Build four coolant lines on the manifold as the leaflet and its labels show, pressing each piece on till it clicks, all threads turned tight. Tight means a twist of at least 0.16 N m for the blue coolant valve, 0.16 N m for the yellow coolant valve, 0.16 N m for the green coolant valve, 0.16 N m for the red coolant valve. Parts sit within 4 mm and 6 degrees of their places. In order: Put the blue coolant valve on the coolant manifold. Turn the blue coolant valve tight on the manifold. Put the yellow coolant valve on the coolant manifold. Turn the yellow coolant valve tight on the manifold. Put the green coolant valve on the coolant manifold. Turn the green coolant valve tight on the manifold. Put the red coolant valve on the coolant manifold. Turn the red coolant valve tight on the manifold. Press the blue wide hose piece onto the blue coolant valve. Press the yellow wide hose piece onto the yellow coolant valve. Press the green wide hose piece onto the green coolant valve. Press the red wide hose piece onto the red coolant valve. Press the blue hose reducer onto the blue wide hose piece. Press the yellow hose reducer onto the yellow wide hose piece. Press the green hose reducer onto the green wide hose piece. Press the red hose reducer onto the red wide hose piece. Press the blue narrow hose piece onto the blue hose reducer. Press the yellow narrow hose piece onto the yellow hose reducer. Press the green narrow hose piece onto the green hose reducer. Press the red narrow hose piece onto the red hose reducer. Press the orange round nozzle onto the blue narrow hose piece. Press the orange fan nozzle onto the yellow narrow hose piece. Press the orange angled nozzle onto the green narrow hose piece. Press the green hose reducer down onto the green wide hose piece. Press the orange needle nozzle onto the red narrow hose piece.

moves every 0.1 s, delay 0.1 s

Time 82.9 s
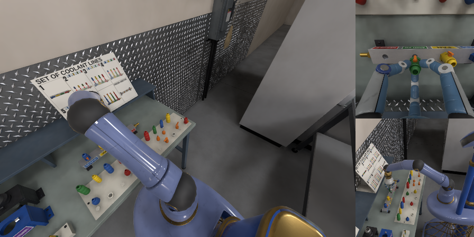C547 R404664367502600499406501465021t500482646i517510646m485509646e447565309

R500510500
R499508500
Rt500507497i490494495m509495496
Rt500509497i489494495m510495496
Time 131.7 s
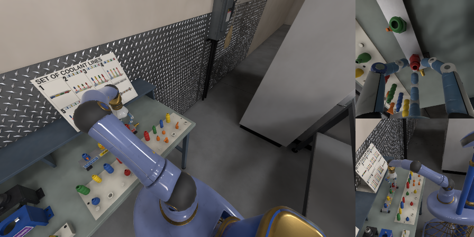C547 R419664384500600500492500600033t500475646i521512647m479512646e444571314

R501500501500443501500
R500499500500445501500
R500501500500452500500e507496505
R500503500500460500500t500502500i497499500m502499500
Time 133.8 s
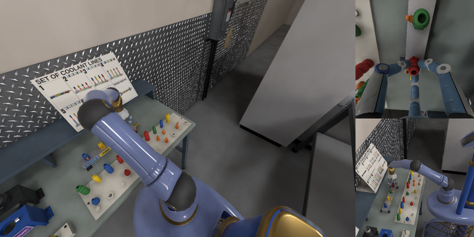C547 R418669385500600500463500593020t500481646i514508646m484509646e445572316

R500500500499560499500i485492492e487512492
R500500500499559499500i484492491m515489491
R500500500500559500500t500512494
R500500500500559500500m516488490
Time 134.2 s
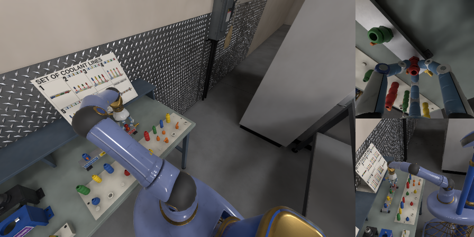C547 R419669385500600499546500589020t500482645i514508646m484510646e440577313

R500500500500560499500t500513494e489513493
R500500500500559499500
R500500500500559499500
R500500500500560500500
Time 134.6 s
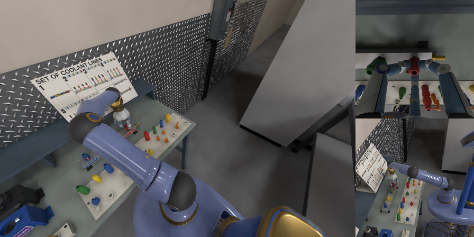C547 R419669385500600500597500524020t500482645i514508646m484510646e436581310

R500500500500560500500e491513494
R500500500500560499500
R500500500500559499500
R500500500500557500500
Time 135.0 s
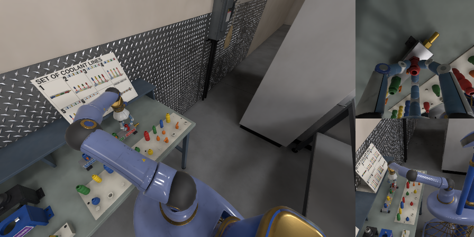C547 R419669385500600500581500442019t500482645i515508646m485510646e433586308

R500500500500548500500
R500500500500535499500t500511495m515487491e496508498
R500500500500519500500
hold
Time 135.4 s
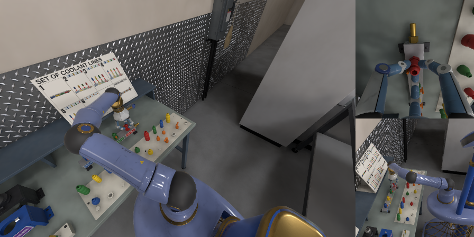C547 R419668385500600500526500404020t500482645i515508646m485510646e431589307

hold
Rt500509496i487494494m511490494
Rt500503499i495498498m504497498
Rt500499500i501500500m499500500
R500499500t500499500i501500500m499500500
R499493500499496500500t500498500i501501500m498500500
R499488499500491500500t500498500i501501500m498501500
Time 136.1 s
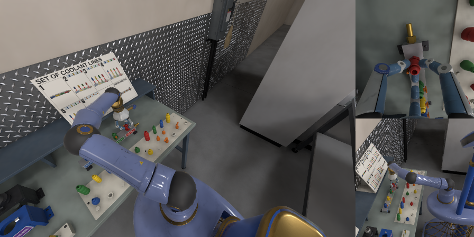C547 R419668385500600501520501402023t500480646i517509646m483511646e431589306

R499489499500482500500t500497499i502501499m497502499
R499493499500473500500t500498500m498502500
R500498501500461500500t500498500i503502500m498501500e503494502
R501499501500450500500m498501501
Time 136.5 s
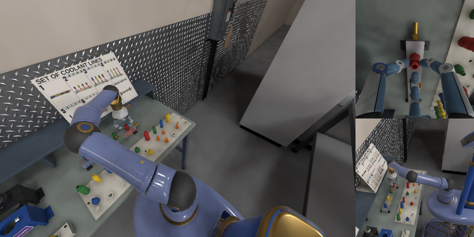C547 R418664384500600500543500410028t500477646i519510646m481512646e432586307

R501499500500445500500t500499501i502502501
R500499500500444501500t500499501e507490503
R500499500500444501500m499500500
R500500500500443501500
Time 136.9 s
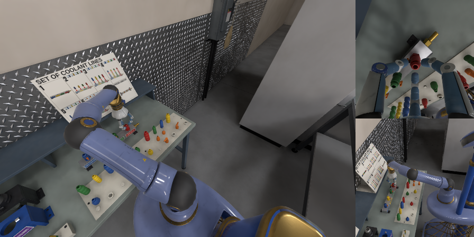C547 R418664384500600500593500463033t500476647i521512646m479513647e434582308

R500499500501443501500
R501499500501444501500e508489504
R500499500500444500500
R500500501500445500500
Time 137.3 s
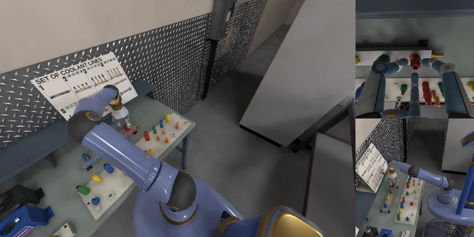C547 R418664384500600500590500543033t500475647i521512647m479512646e438577310

R500500500500444500500
R501499500500444501500e509491505
R501499500500444501500
R501500500500444500500
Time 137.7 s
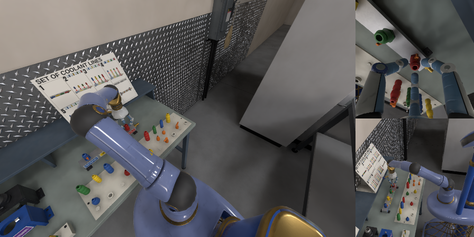C547 R418664384500600500532500595033t500475647i521512647m479512646e442573312

R500500500500444500500
R500499501500444500500
R500499500500444501500
R500499500500444501500
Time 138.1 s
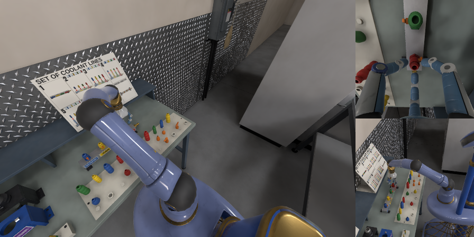C547 R419665385500600500454500589033t500475647i521512647m479513646e446570316

R500501500500451500500e507496505
R500503500500459500500t500503500i498499500m502499500
R500509500500473500500t500506500i496497500m504498500
R500512500500484500500i496497500
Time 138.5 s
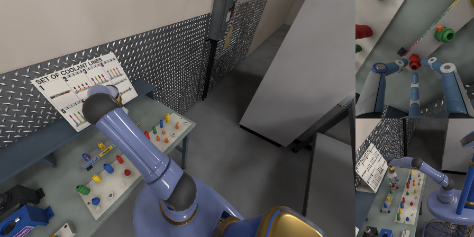C547 R419665384500600500407500537033t500476647i521512647m479512646e450568318

R500510500500493500500t500506500i495497500m504497500
Rt500501500i496498500m504497500
Rt500502499i498499499m501499499
Rt500510495i489493494m511494494
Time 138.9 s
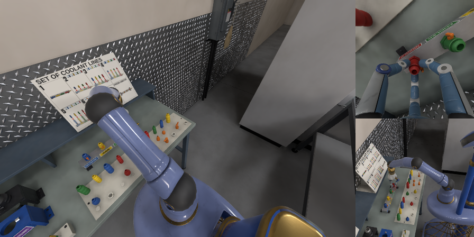C547 R419669385500600500403500523023t500481647i517509647m483510647e450569320

Rt500518491i480489487m519489488
Rt500518491i480489487m519489488
R500499500500502500500t500516492i483490489m517490490
R500499500500512500500t500517491i481488488m519489489
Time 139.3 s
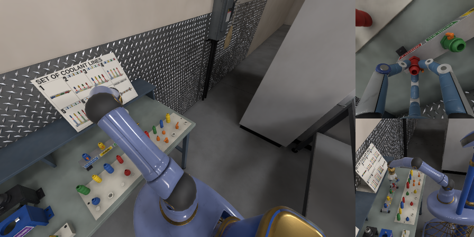C547 R419669384500600500403500524020t500482646i515509646m484509645e450569320

R500499500500524500500t500516492i482489489m518489490
R499499500500539500500t500517492i481489488m518488489
R499499500500552500500t500518491i479489487m518487488
R499500500500559500500t500520490i476488485m521485486e486509490
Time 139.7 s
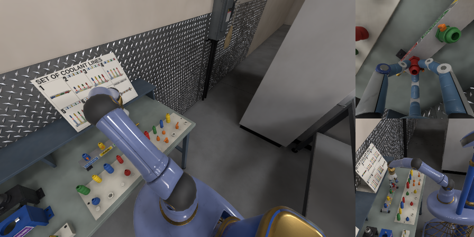C547 R419669384500600500415500553019t500482646i516508646m485510645e448570318

R499500500500559500500t500522488i474487483m523484484
R499500500500559499500t500523488i473486482m524484483
R499500500500559500500i474486482
R499500500500559500500t500522488
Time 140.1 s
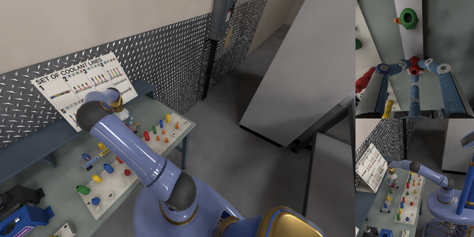C547 R419669385500600500484500599019t500483646i515508646m485509645e443573315

R499500500500559500500e488511491
R499500500500560499500t500521488i475486483m523484484
R499500500500560499500
R499500500500560500500
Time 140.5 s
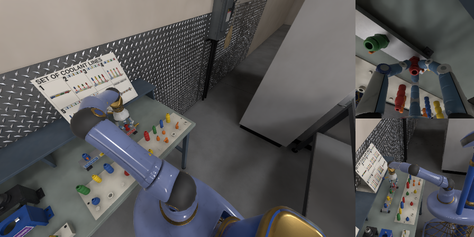C547 R419669385500600500563500577019t500483646i515508646m485510645e439577312

R499500500500559500500e490512493
R499500500500560499500
R500500500500559499500
R500500500500560500500
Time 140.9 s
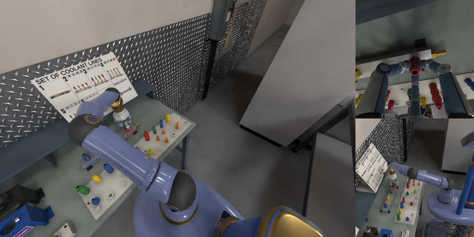C547 R419669385500600500600500503019t500483646i515508646m485510645e435582309

R500500500500558500500m523483483e492512495
R500500499499551500500
R500500500499542499500
R500500500500534499500i471489482m518479484
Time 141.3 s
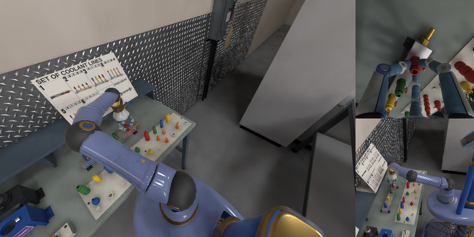C547 R419669385500600500571500429019t500483646i518506646m488512645e432587307

R501500500500528500500i469492482m516478485
R501500500500522500500
R501500500500516500500i468494482m513477486
R501500500500509500500
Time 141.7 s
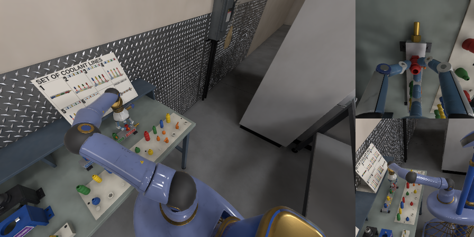C547 R418669384500600500536500407019t500483646i519504646m490512644e431588307

R502500500499504500500t501520489i467496482m512475486
hold
Rt501520489i466498482m510474486
Rt501515493i473495487m510481490
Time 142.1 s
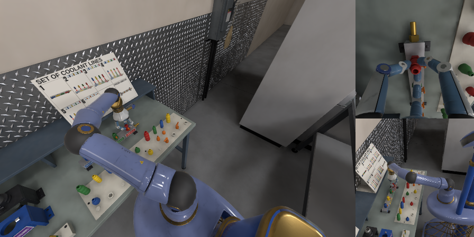C547 R418669384500600500530500405019t500483646i520503646m491513644e431589307

R501500500t500505498i491499497m504494498
R499500499t500499500i501500500m499500500
Rt500499500i500501500m499500500e498504498
R500500499500501500500t500499500i500501500m498500500
Rt500498500i500502500m497501500
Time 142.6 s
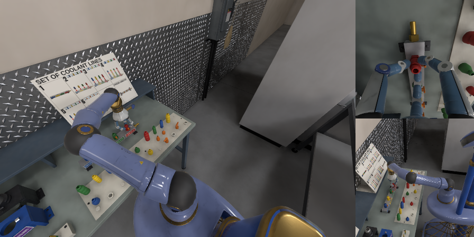C547 R418669384500600500529500404023t500481646i522503646m490514645e430589306

R500499500m498500500
R500492500t500492500i504507500m491503501
R500484499t500489500i508510500m487503501
R500475493500497500500t500491500i506510500m487502501
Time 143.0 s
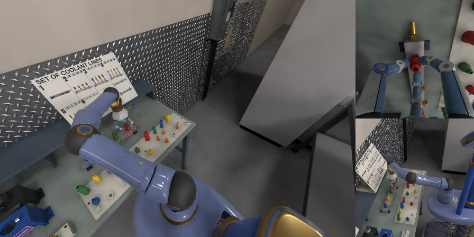C547 R418667384500600500528500404032t500475646i524507646m485515645e430589306

R499471486500491500500i502506500m491500501
R497476475500477500500
R495486466500464500500
R495493460500455500500e504478467
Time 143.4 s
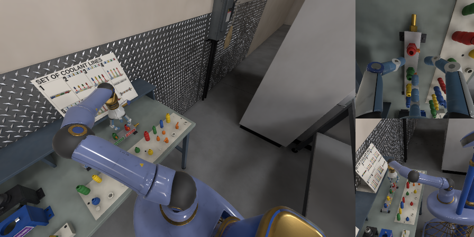C547 R417657377499600501549501413047t500469646i528515646m474516646e432581300

R495496460500452500500m499500500e506479468
R495498460500450499500e510478470
R495499460499449499500e513477473
R495498460499450500500e516477475
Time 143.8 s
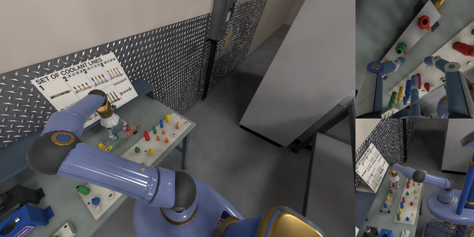C547 R415655360500600501594501465047t500469646i528515646m473516646e435571286

R495498460499450500500
R496498460500450500500
R495498460500449500500
R495498460500450500500
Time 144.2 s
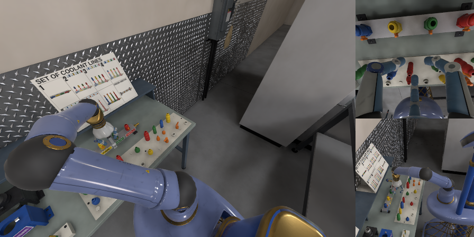C547 R413655343500600501593500536047t500469646i528515646m473516646e443561276

R495498460499449500500e522481486
R495498460499450500500
R495498461500452500500
R497498469500463500500
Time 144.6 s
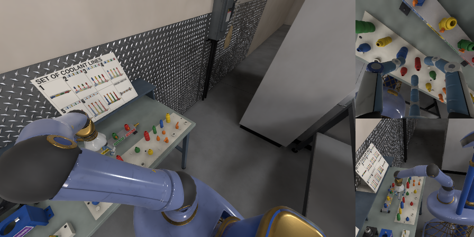C547 R411654326500600500546500589047t500469646i528515646m473516646e452552270

R498499478499475500500
R498500488499488499500
hold
R500499500500500500500
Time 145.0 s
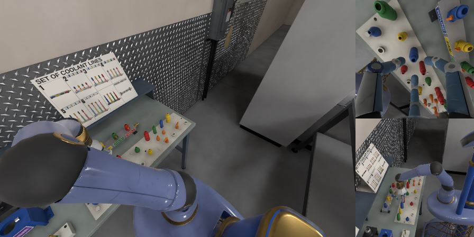C547 R410654318500600500516500599047t500469646i528515646m473516646e458548269

hold
hold
R500500500
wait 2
R502508499
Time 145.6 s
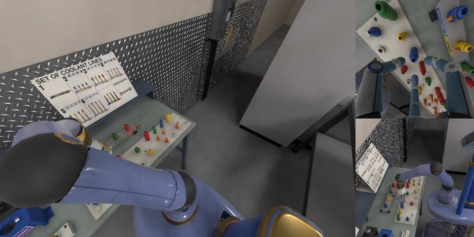C547 R410654319500600500516500599047t500469646i528515646m473516646e458548269

R503517499t500502500i498500500m502499500
R502528499i496499499m504498499
R502534500t500510497i487493495m513492495
R501530500t500504500i497498500m503498500
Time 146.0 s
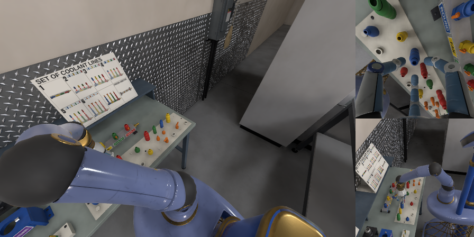C547 R411660318500600500516500599044t500470646i526515646m474515646e455550269

R501521500t500507501i495497502m504497502
R500510499t500501502i501500503m499500503
R500503500t500504501i498499501m503499501
Rt500502499i498499499m503499499
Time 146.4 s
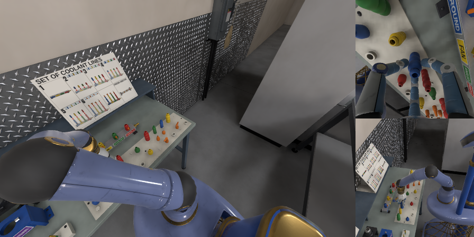C547 R411670318500600500516500599030t500477647i520512647m480511647e450554271

R500500500499500500500t500512494i485491492m516491492
Rt500519491i476486486m523486486
hold
Rt500518491i476487486m523487486
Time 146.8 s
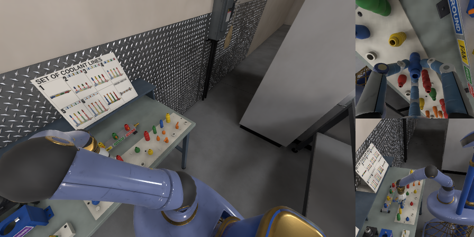C547 R411670318500600499516501599025t500480646i519511646m482510646e450554271

Rm524487485
R500498500i476486486
R500492500i476486485
R500484500t500518491i475486485e507495494
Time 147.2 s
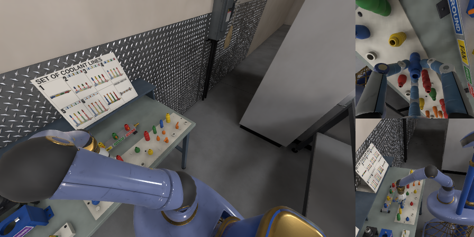C547 R411670318500600499516501599025t500480645i518511646m482510646e450554271

R497472502500497500500t500519490i475486484m525486484
R490462504500494500500i474485484
R475460510500489500500t500521488i472484481m528485481
R460464516500484500500t500522488i471483480m529484480
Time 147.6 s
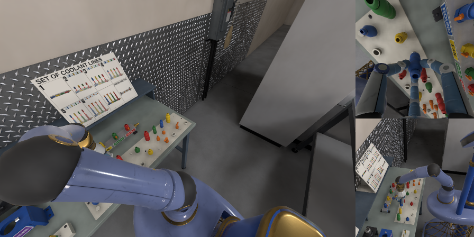C547 R409659319500600499512501599025t500481645i518511646m482510646e455551270

R450469520500481499500
R447473521500480500500i470483479m530484479
R450476520500480500500
R457480517500481501500
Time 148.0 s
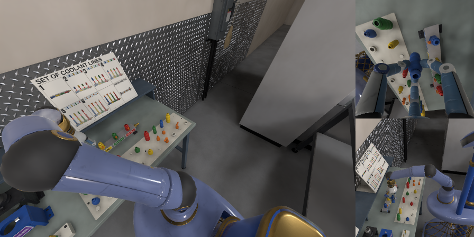C547 R391645326501600500487501599024t500481645i518511645m483510646e448556276

R468486513500485501500
R479491509500490501500
R490496504500495501500
hold
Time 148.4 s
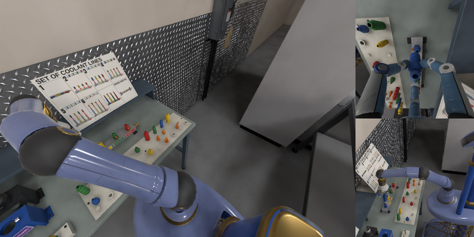C547 R377639331501600500466501594024t500481645i518511645m483510646e441563284

hold
hold
hold
R500508501501500501500
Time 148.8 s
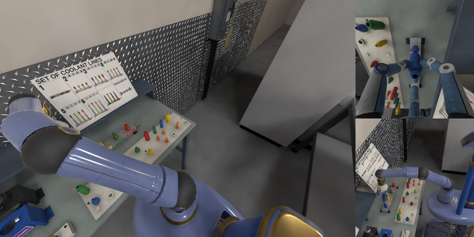C547 R376639331500600500465500594024t500481645i518511645m483510646e440564284

R500517502e496504495
R500526501501500501500
R500530501
R501526501
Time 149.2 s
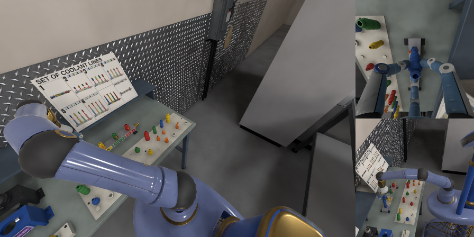C547 R376647332499600501465499594024t500481645i518511645m483510646e439565283

R500517501
R500512499
R500512499
R500512500m530485479
